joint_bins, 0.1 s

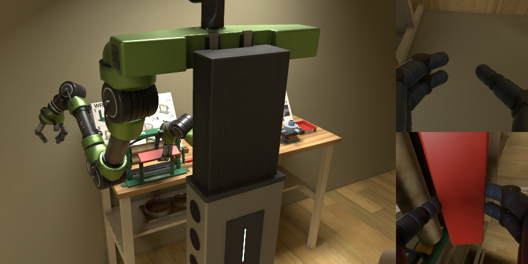R joints -36 -8 132 -26 -64 -144, 471 -5 143, 39 20 -90, -92 0 -40, 44, tips 0 -31 145, 12 31 147, -12 31 146. L joints 10 26 110 -43 -102 -117, 609 400 231, 32 11 -94, 0 99 12, 30, tips 0 24 146, 12 -23 147, -12 -23 147. Torso joints 611. Base. Camera -818 486 840, 81 -43 -40, -46 -89 1

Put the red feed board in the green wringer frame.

129 129 127 130 127 127 59 128 128 128 128 128 128 128 128 128 128 128 128 128 128 128 59 128 128 128 128 128 128 128 128 128 128 128 128 128
